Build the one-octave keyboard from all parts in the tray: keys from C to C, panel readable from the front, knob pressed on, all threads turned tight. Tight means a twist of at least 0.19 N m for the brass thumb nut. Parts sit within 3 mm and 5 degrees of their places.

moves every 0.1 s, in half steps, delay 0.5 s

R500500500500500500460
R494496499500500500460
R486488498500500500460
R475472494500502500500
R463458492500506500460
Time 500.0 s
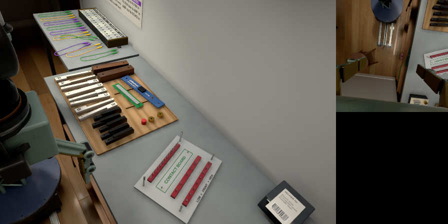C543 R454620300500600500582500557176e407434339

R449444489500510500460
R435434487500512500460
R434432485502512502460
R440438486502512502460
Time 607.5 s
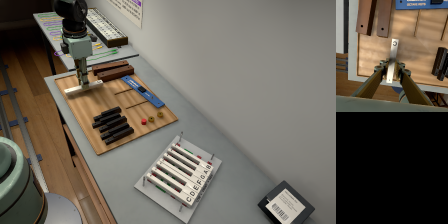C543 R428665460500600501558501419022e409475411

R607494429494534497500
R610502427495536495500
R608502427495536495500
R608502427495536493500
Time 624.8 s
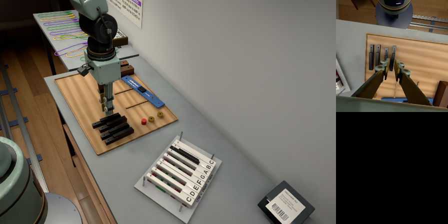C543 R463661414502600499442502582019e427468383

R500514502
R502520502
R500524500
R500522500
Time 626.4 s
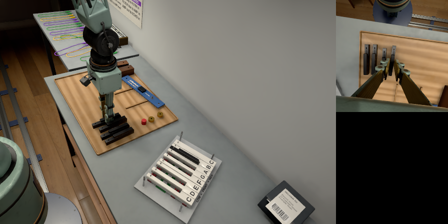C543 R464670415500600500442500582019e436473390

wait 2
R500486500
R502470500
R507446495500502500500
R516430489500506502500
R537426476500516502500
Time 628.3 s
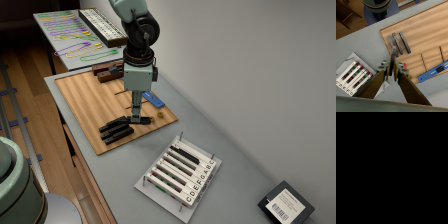C543 R497648394499600503496497600012e434467364

R586520447497526493500
R568530459497516493500
R546536469
R523536486497502495500
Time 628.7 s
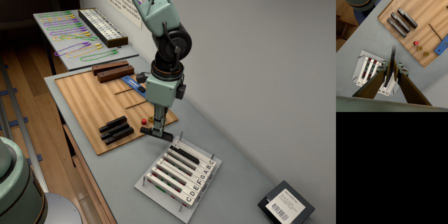C543 R519648380501600501534499594012e447471359

R509526495
R502516500
hold
hold
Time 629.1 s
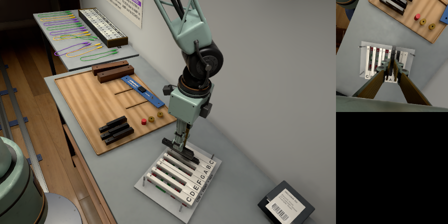C543 R536651369501600500553499585012e460477355

hold
hold
R500502498
R500504498
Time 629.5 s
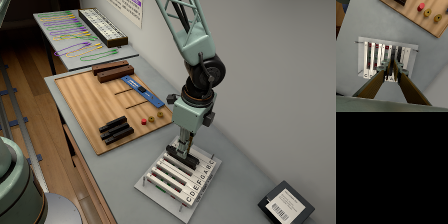C543 R539657367503600498554500584012e465480356

R500508500
R500510500
R500512500
R500512500
R500512500
R500512500
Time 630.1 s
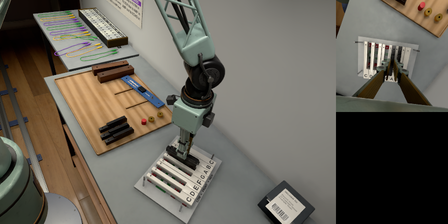C543 R540658367503600499554499584012e465480356

R500512500500500502500
R500512498501500504500
R502512498
R502510498504500503500
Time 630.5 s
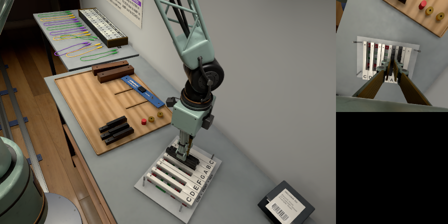C543 R540660367503600498554499584012e467481356

R500510500502500502500
R500512500502500502500
R500510500
hold
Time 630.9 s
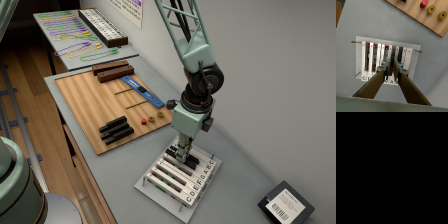C543 R540663367502600499554500584012e469483356

R500500500
hold
hold
hold
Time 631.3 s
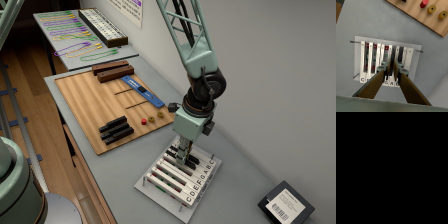C543 R540665366500600500554500584012e472484356

hold
hold
R500500500500500500510
R500500500500500500504
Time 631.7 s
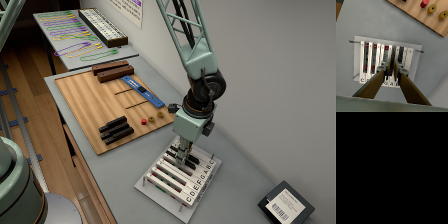C543 R540665366500600500554500584012e472485356

hold
hold
hold
hold
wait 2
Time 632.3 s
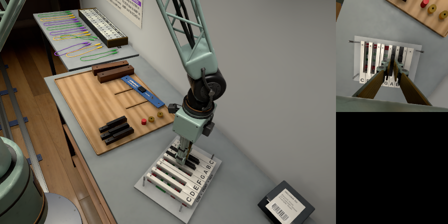C543 R540665366500600500554500584017e472485356

R500488500
R498474502
R484460511500498500500
R466458523500492500500
R439462538500478500500
R416474551500462500500
R405484561500448502500
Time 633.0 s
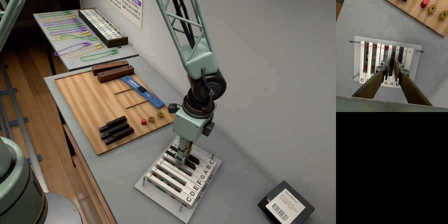C543 R540665366500600500554500584016e472484355

R400490562500440502504
R400496562499438504500
R398500564501438504500
R400502564503436505500
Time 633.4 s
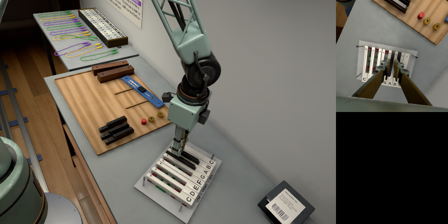C543 R533656371501600500548499588016e462478357

R398502562503436505500
R398502562501436504500
R400508564501438504500
R409512558503450505500
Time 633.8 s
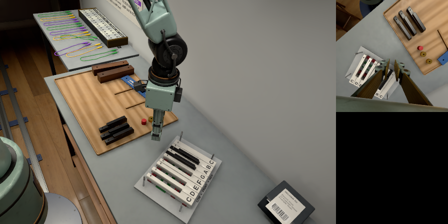C543 R512654384502600499508501600020e448472364

R421518550503464507500
R437526538503480507500
R457534529503492505500
R477532514503498505500
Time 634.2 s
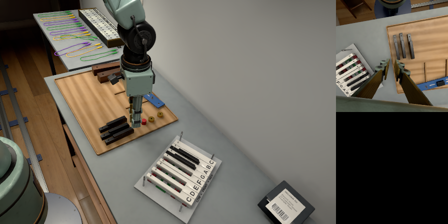C543 R491654397502600499463502593020e436468370

R493524505
R498514500
R500506500
hold
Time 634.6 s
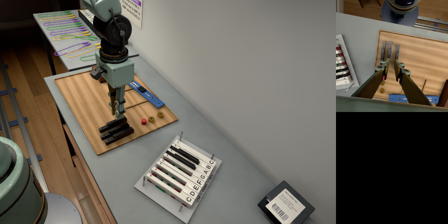C543 R474658408502600498438503578020e430468377

hold
R500488500
R500472500
R500446500
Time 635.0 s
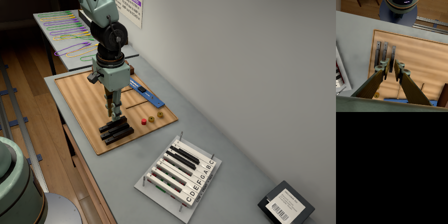C543 R471663410501600499437501578020e433470381

R502428502
R505414505
R512414510
R521428518500500502500
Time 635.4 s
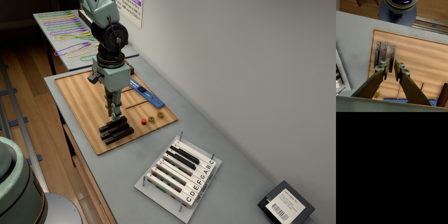C543 R471662410500600500437500578020e433470381

R529452523500500502540
R529478523500500502540
R521492518500500500540
R512500510500500500540
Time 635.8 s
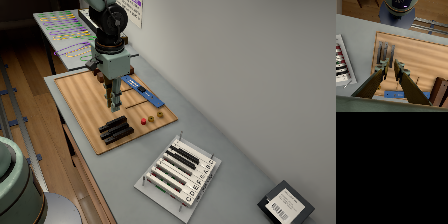C543 R472648411501600500437500578020e421464371

R504502503500500500540
R500500500500500500540
R500500500500500500537
hold
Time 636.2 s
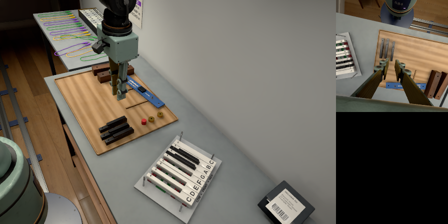C543 R476637415500600500437500578030e416462367

hold
hold
R496510497500500498460
R491526494500500498460
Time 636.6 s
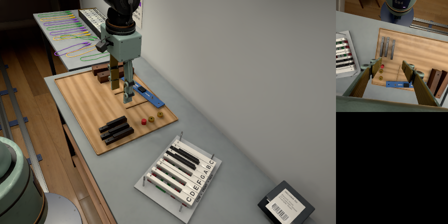C543 R478637416499600500437500578087e417463368

R484546489502500500460
R480562485502500500460
R479572480500500500460
R477574480500500500460
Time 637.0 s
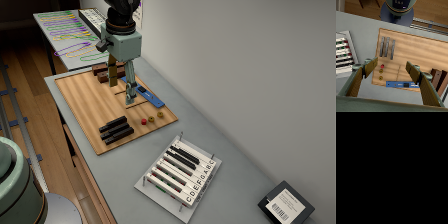C543 R478637416499600500437500578110e417463369

R482566485500500500460
R486552489500498498460
R493536495500498498460
R498522498500500500500
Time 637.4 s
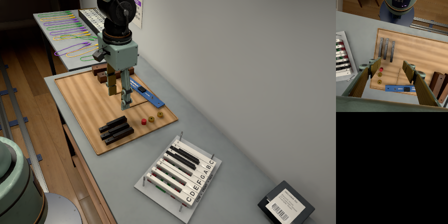C543 R475646414500600501437499578078e422464372

R500510500500502500460
hold
R498500500500500500500
hold
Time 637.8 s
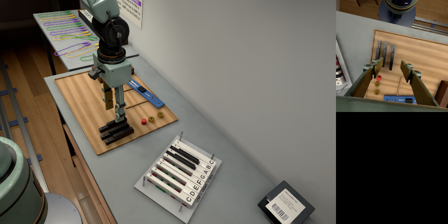C543 R471660410500600500437500578070e431469379

hold
hold
R500506500
R500512500
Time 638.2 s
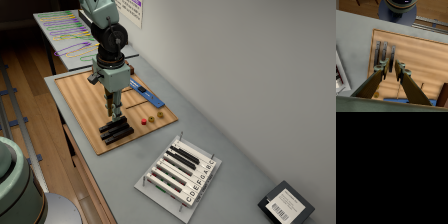C543 R471663410500600501437500578019e433470381

R502520500
R502524500
R500524500
R500518500
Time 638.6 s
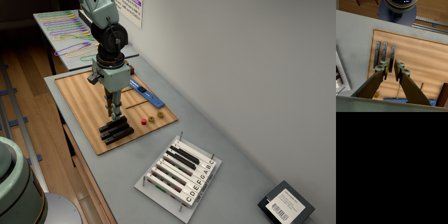C543 R471663410500600501437500578020e434470381

R500512500500500500500
R500508500
R500504500
hold
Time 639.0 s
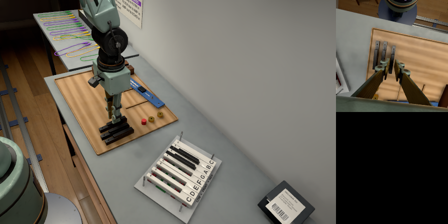C543 R471667410500600500437500578020e437472384

R500502500500500500488
hold
R500500500
hold
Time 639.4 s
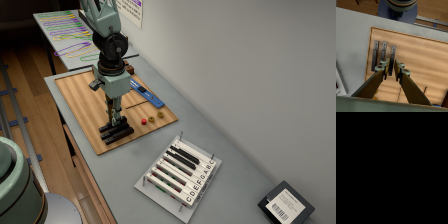C543 R471670410500600500437500578020e440474386

hold
hold
hold
hold
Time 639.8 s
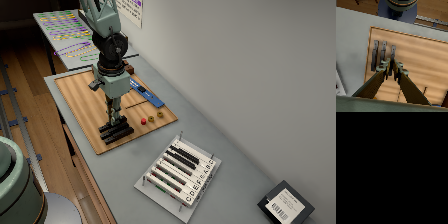C543 R471670410500600500437500578012e440474386

R500484500
R502466498
R507444493500504500500
R518430487500510500500
R537426470500522500500
R558436455500536500500
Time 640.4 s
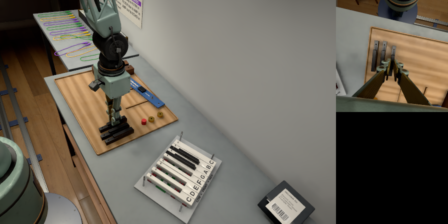C543 R471670410500600500437500578012e440474386

R579456440498548500500
R593470430496558497500
R600486423497562495500
R601494419495564495500
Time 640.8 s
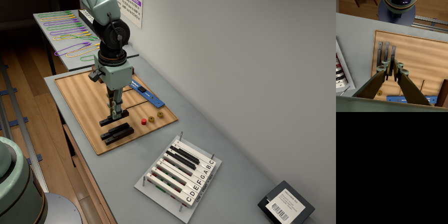C543 R474657408500600501441499581012e431469378

R603500420495564495500
R602502422495564495500
R603506420493564495500
R600508421493560495500
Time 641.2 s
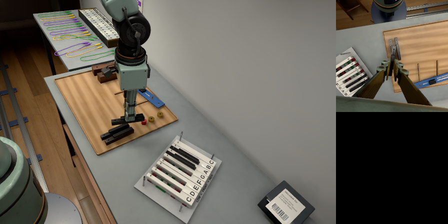C543 R491648395500600503474497597012e430466366

R595514427493550495500
R586520433495538493500
R567530448495524493500
R547536463497512495500
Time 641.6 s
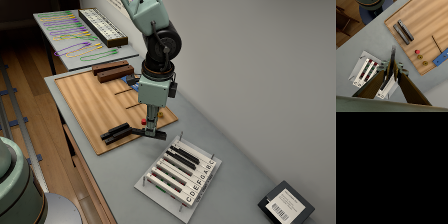C543 R512647379501600502521498598012e441469359

R525536482
R508530491
R500516500
hold
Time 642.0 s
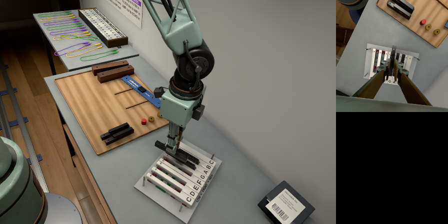C543 R531650364502600500552499586012e454474353

hold
hold
hold
R502504498
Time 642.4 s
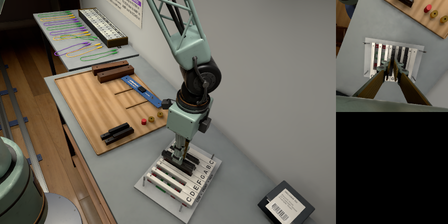C543 R535657360503600498554500584012e462478352

R502506498
R500508500
R500508500
R500510500
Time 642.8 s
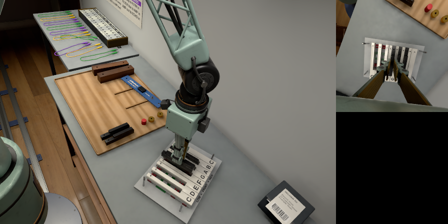C543 R535657361503600498554500584012e462478352

R500510500
R500510500
R500510500
R500510500
